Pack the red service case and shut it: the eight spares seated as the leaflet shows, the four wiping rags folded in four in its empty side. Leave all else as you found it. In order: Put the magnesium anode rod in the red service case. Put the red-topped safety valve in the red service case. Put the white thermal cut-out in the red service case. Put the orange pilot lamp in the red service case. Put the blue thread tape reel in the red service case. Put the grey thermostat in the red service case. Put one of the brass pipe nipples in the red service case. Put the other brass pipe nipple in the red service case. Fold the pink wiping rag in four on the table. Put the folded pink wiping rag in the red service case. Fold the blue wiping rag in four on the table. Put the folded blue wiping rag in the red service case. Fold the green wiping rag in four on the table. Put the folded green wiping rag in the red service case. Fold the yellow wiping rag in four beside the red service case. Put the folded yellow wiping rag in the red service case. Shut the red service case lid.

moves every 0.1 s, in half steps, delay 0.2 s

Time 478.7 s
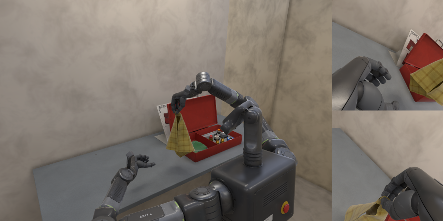C520 R514606532484598507423483562000t517544622i521558625m504557625r487552622l473554609e606602534 L479660499580527554556500417045t515483624i521423625m504423625r488422622l473421609e454645374

hold
hold
hold
hold
hold
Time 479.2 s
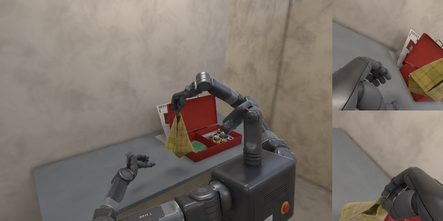C520 R514606532484598507423483562000t517544622i521558625m504557625r487552622l473554609e606602534 L479660499580527554556500417045t515483624i521423625m504423625r488422622l473421609e454645374

hold
hold
hold
hold
hold
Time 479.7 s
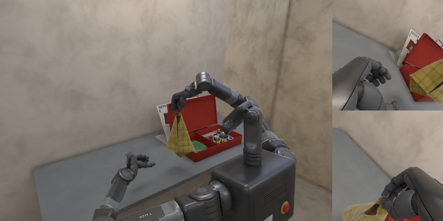C520 R514606532484598507423483562000t517544622i521558625m504557625r487552622l473554609e606602534 L479660499580527554556500417045t515483624i521423625m504423625r488422622l473421609e454645374

hold
hold
hold
hold
hold
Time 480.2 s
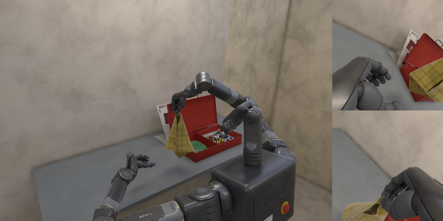C520 R514606532484598507423483562000t517544622i521558625m504557625r487552622l473554609e606602534 L479660499580527554556500417045t515483624i521423625m504423625r488422622l473421609e454645374

hold
hold
hold
hold
hold
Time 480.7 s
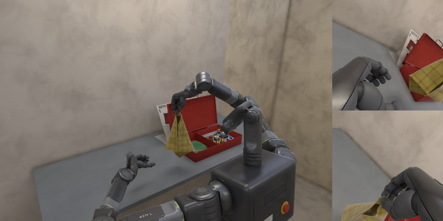C520 R514606532484598507423483562000t517544622i521558625m504557625r487552622l473554609e606602534 L479660499580527554556500417045t515483624i521423625m504423625r488422622l473421609e454645374

hold
hold
hold
hold
hold
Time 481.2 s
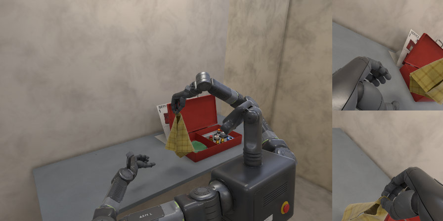C520 R514606532484598507423483562000t517544622i521558625m504557625r487552622l473554609e606602534 L479660499580527554556500417045t515483624i521423625m504423625r488422622l473421609e454645374

hold
hold
hold
hold
hold
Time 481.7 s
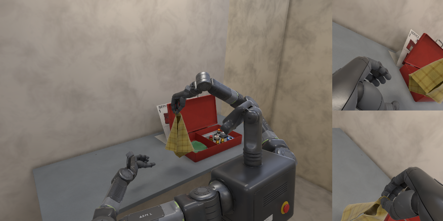C520 R514606532484598507423483562000t517544622i521558625m504557625r487552622l473554609e606602534 L479660499580527554556500417045t515483624i521423625m504423625r488422622l473421609e454645374

hold
hold
hold
hold
hold
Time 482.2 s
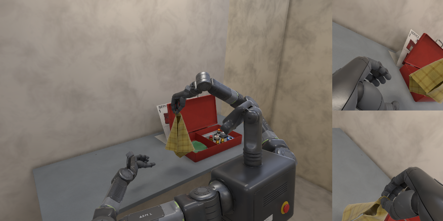C520 R514606532484598507423483562000t517544622i521558625m504557625r487552622l473554609e606602534 L479660499580527554556500417045t515483624i521423625m504423625r488422622l473421609e454645374

hold
hold
hold
hold
hold
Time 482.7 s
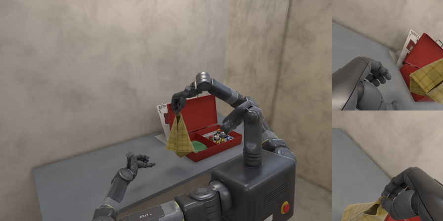C520 R514606532484598507423483562000t517544622i521558625m504557625r487552622l473554609e606602534 L479660499580527554556500417045t515483624i521423625m504423625r488422622l473421609e454645374

R506498500496498507500
R507500502490498515500
R510504505486496523500
R510506505481494526500
R512506505479494529500
R509506504479494529500
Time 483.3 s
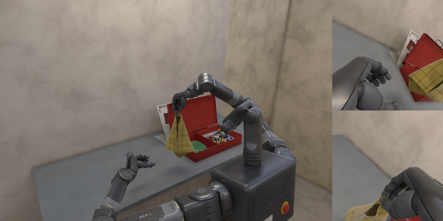C520 R514606532475597501424480562000t517544622i521558625m504557625r487552622l473554609e610606537 L479660498580527554556500417045t515483624i521423625m504423625r488422622l473421609e454645374

R509506504480494531500
R509508504480494531500
R509508504480494531500
R509508504479494529500
R509508504479494529500e538552510
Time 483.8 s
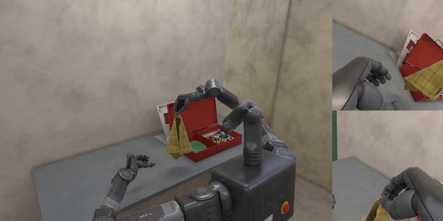C520 R515607532454588485426472562000t517544622i521558625m504556625r487552622l473554609e619619543 L479660499580527554556500417045t515483624i521423625m504423625r488422622l473421609e454645374

R509508504479494529500
R507506502484496523500
R504504501489496518500
hold
R504498499
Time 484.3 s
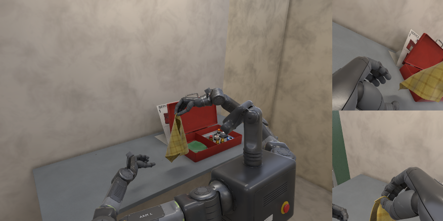C520 R516609533435569468432465564000t517544622i521558625m504556625r487552622l473554609e628632545 L479660499580527554556500417045t515483624i521423625m504423625r488422622l473421609e454645374

R504496499
hold
hold
hold
hold
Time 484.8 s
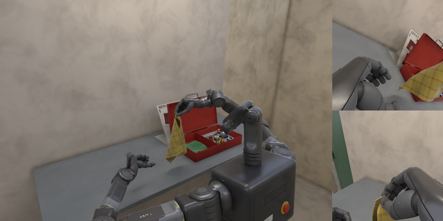C520 R516610533432565465432464564000t517544622i521558625m504556625r487552622l473554609e629634545 L479660499580527554556500417045t515483624i521423625m504423625r488422622l473421609e454645374

hold
hold
hold
hold
hold
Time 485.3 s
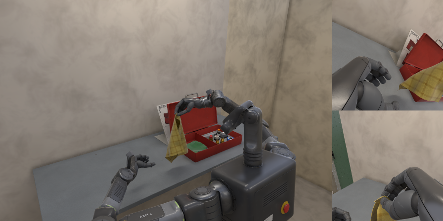C520 R516610533433565466432464564000t517544622i521558625m504556625r487552622l473554609e629634545 L479660499580527554556500417045t515483624i521423625m504423625r488422622l473421609e454645374

hold
hold
hold
hold
hold
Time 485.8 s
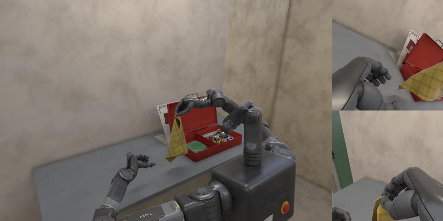C520 R516610533433565466432464564000t517544622i521558625m504556625r487552622l473554609e629634545 L479660499580527554556500417045t515483624i521423625m504423625r488422622l473421609e454645374

hold
hold
hold
hold
hold
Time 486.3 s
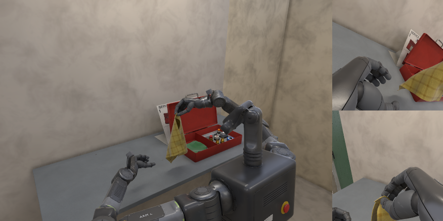C520 R516610533433565466432464564000t517544622i521558625m504556625r487552622l473554609e629634545 L479660499580527554556500417045t515483624i521423625m504423625r488422622l473421609e454645374

hold
hold
hold
hold
hold
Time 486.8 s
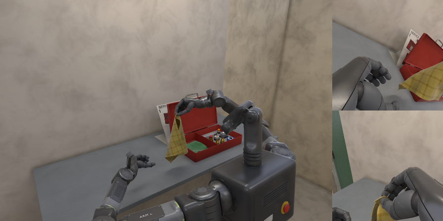C520 R516610533433565466432464564000t517544622i521558625m504556625r487552622l473554609e629634545 L479660499580527554556500417045t515483624i521423625m504423625r488422622l473421609e454645374

hold
hold
hold
hold
hold
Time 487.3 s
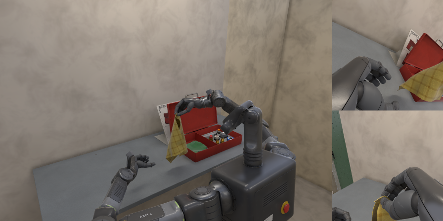C520 R516610533433565466432464564000t517544622i521558625m504556625r487552622l473554609e629634545 L479660499580527554556500417045t515483624i521423625m504423625r488422622l473421609e454645374

hold
hold
hold
hold
hold
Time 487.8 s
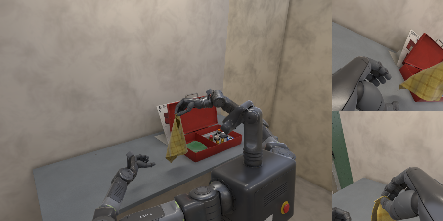C520 R516610533433565466432464564000t517544622i521558625m504556625r487552622l473554609e629634545 L479660499580527554556500417045t515483624i521423625m504423625r488422622l473421609e454645374

hold
hold
hold
hold
hold
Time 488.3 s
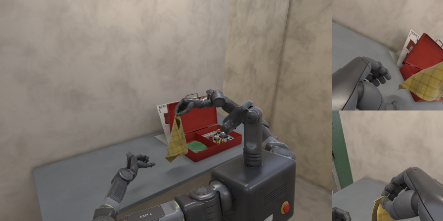C520 R516610533433565466432464564000t517544622i521558625m504556625r487552622l473554609e629634545 L479660499580527554556500417045t515483624i521423625m504423625r488422622l473421609e454645374

hold
hold
hold
hold
hold
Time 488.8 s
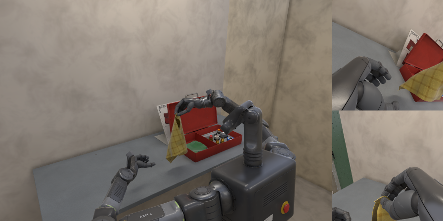C520 R516610533433565466432464564000t517544622i521558625m504556625r487552622l473554609e629634545 L479660499580527554556500417045t515483624i521423625m504423625r488422622l473421609e454645374

hold
hold
hold
hold
hold
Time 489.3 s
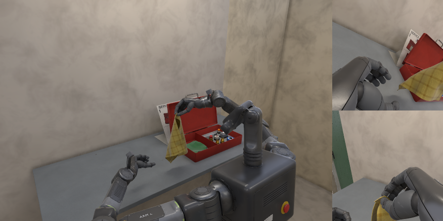C520 R516610533433565466432464564000t517544622i521558625m504556625r487552622l473554609e629634545 L479660499580527554556500417045t515483624i521423625m504423625r488422622l473421609e454645374

hold
hold
hold
Le501514498
Le502526501
Le502526501
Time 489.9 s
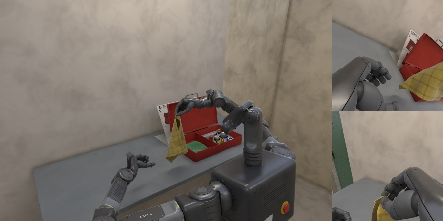C520 R516610533433565466432464564000t517544622i521558625m504556625r487552622l473554609e629634545 L479660499580527554556500417045t515483624i521423625m504423625r488422622l473421609e454645374

Le502526501
Le504530499
L504498499e504532501
Le506534505
Le506536507
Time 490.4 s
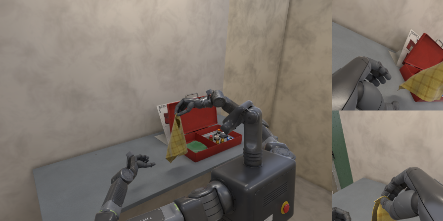C520 R516610533433565466432464564000t517544622i521558625m504556625r487552622l473554609e629634545 L479660499580527554556500417045t515483624i521423625m504423625r488422622l473421609e455651374

Le508542506
Le510546505
Le512550511
Le515558514
Le518566518
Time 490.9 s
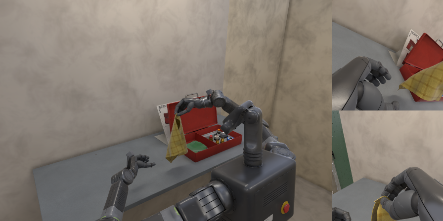C520 R516610533433565466432464564000t517544622i521558625m504556625r487552622l473554609e629634545 L479660499580527554556500417045t515483624i521423625m504423625r488422622l473421609e456661375

Le524572524
Le527574530
Le532576537
Le536580544
R500498500500502500500 L502496499499498502500t500495500i500504500m500504500r500505500l500504500e530560537
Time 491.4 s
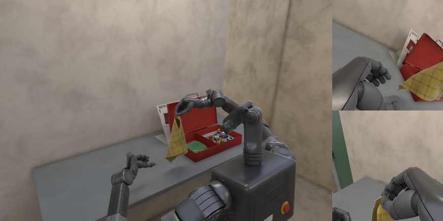C520 R516609533433565466432464564000t517544622i521558625m504556625r487552622l473554609e629634545 L479660499580527554556500417045t515483624i521423625m504423625r488422622l473421609e461677379

R496498501500506500500 L500494500497494503500e514524519
R494498500500510500500 L496492501495490506500t500499500i500499500m500501500
R489498499500514500500 L494492500492486507500t500494499i500502500m500501500
R487498500500516500500 L492490500490482509500t500499500m500501500l500501500
R486498502500516500500 L490488503490480509500t500495499
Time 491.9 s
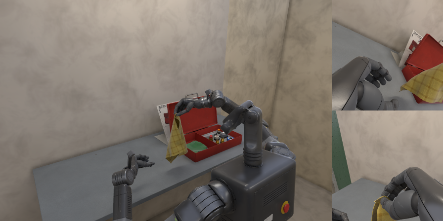C520 R515610533431565468435464566000t517544622i521558625m504556625r487552622l473554609e628633545 L478659499577529557559499420038t515480624i521426625m504426625r488427622l472424609e466688386

R486498502501516502500 L492490502490480507500t501488498i500506499m500505499
R486498502500516500500 L492490502490482507500t500502500i500500501m500501500
R486498502500516500500 L492490502490482509500i500499501m500499500
R486498502500516500500 L492490502490482509500
R488498501500516500500 L492492502492482509500i500499500
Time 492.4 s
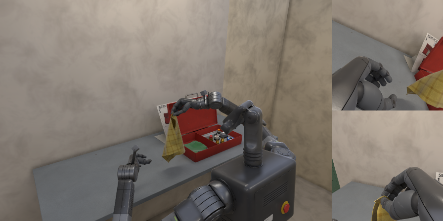C520 R511610534428565477444464575000t517544622i521558625m504556625r487552622l473554609e624631545 L475658500565539565572497430026t516471623i521431625m504430625r488427622l472425609e463682385

R488496501502516499500 L492490502492482509500
R486496502502516499500 L492490502490482507500
R486498502501516502500 L492488502490480507500
R486498502501516502500 L492490502490480509500
R488498501500516500500e478486496 L492490502490482509500
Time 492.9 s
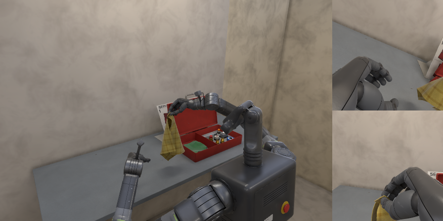C520 R507610535426566488455464581000t517544622i521558625m504556625r487552622l473554609e618628545 L472657501551549571582497443036t515479624i521428626m504427625r488427622l472425609e460679388

R488498501500516500500e477480494 L492490502490482507500
R486498502500516500500 L493490504490482507500
R486498502500516500500 L495490504492482509500
R486496502500516500500 L499492504494482508500
R488498501500516500500 L506492505497480505500
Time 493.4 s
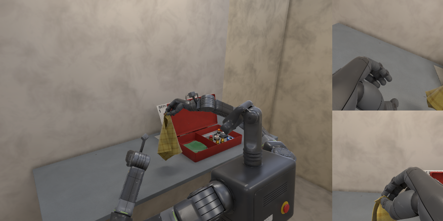C520 R503610537424565498466464587000t517544622i521558625m504556625r487552622l473554609e612625544 L468655502536558573590498457036t515479624i521428626m504427625r488427622l472425609e458676396

R486498502500516500500 L510492505501478502500
R486496502501516502500 L514494504504478499500
R486496502501516502500 L516496506506478498500
R488498501500516500500 L516496506506478500500
R486498502500516500500 L516494506506480500500
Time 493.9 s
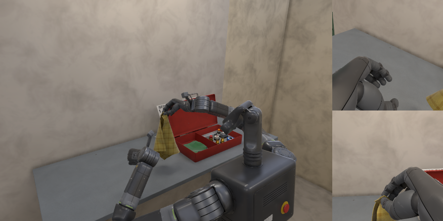C520 R499610538425565507477464591000t517544622i521558625m504556625r487552622l473554609e605622542 L468654503522561576596501471036t515479624i521428626m504427625r488427622l472425609e458676404

R486498502500516500500 L516494506506480500500
R486498502502516499500 L517494508508478500500
R486498502500516500500 L517494508508478500500
R485496500500516500500 L519496507506478498500
R486498502500516500500 L518496505506480498500
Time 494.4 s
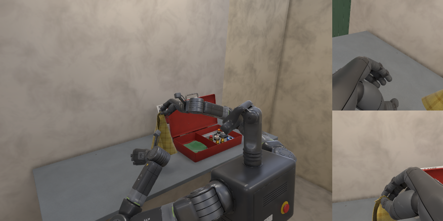C520 R495610539426565517490464593000t517544622i521558625m504556625r487552622l473554609e597619539 L471653505508556582599501489036t515479624i521428626m504427625r488427622l472425609e460679414

R486498502500516500500 L519494507506478500500
R486498502501516502500 L521496508507480502500
R486496502501516502500 L528496509511482501500
R486496502502516499500e471484479 L534500511513484502500e539528547
R485498500500516500500 L544498514516486504500e587574562
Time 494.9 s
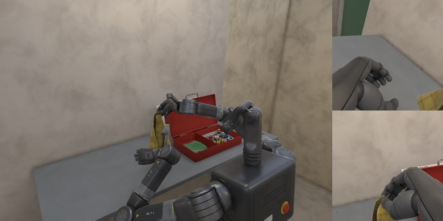C520 R490610540430565528504464593000t517545622i521558625m504556625r487552622l473554609e589617535 L474652507491550586600500510036t515479624i521428626m504427625r488427622l472425609e464680426

R488498501500516500500 L546502514516486504500e620598563
R488498503500516500500 L545502512516486504500e608576548
R486496502500516500500 L545502512516484504500e574542533
R484496501501516502500 L545500512518484505500e547520526
R485498500501514502500 L541502511518486503500e533512520
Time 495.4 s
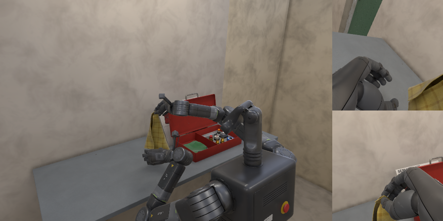C520 R486610541435565538517464592000t517545622i521558625m504556625r487552622l473554609e582614529 L484652510479539590597500522036t515479624i521428626m504427625r488427622l472425609e483695439

R490500501502510499500 L531500508514490504500
R496496501500508500500 L523498506
R500496500500504500500 L513496502502498501500
hold
hold
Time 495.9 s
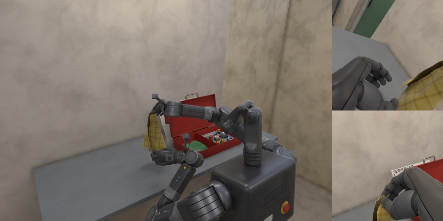C520 R483610542439565545526464589000t517545622i521558625m504556625r487552622l473554609e576612524 L492652513469527591595500532036t515479624i521428626m504427625r488427622l472425609e491698443

hold
hold
hold
L499500498
hold
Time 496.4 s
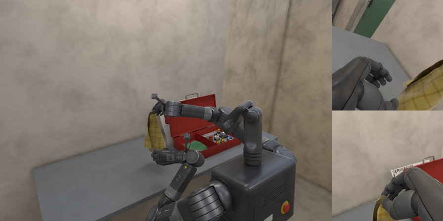C520 R483610542439565545527464589000t517545622i521558625m504556625r487552622l473554609e575612524 L492652513469527591595500532036t515479624i521428626m504427625r488427622l472425609e492698444

hold
hold
hold
hold
hold
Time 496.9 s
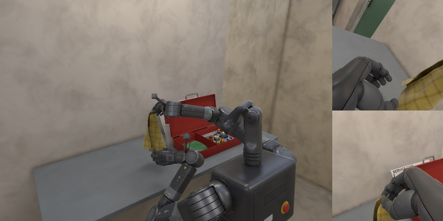C520 R483610542439565545527464589000t517545622i521558625m504556625r487552622l473554609e575612524 L492652513469527591595500532036t515479624i521428626m504427625r488427622l472425609e492698443

hold
hold
hold
hold
hold
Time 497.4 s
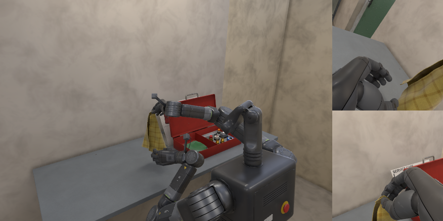C520 R483610542439565545527464589000t517545622i521558625m504556625r487552622l473554609e575612524 L492652513469527591595500532036t515479624i521428626m504427625r488427622l472425609e492698443

hold
hold
hold
hold
hold
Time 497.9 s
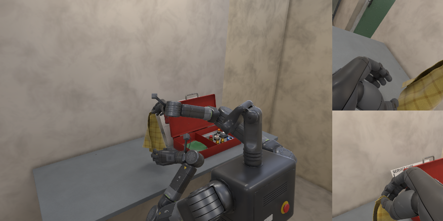C520 R483610542439565545527464589000t517545622i521558625m504556625r487552622l473554609e575612524 L492652513469527591595500532036t515479624i521428626m504427625r488427622l472425609e492698443

hold
hold
hold
hold
hold
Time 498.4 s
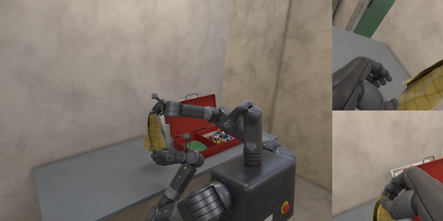C520 R483610542439565545527464589000t517545622i521558625m504556625r487552622l473554609e575612524 L492652513469527591595500532036t515479624i521428626m504427625r488427622l472425609e492698443

hold
hold
L494500508
L486502517
L476504526
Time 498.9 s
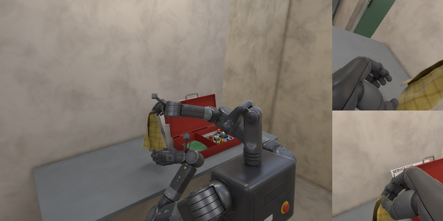C520 R483610542439565545527464589000t517545622i521558625m504556625r487552622l473554609e575612524 L492652513469527591595500532036t515479624i521428626m504427625r488427622l472425609e492698443

L474504531
L470504534e489496497
L471504536502500499500e487494498
L470504534
L470504534
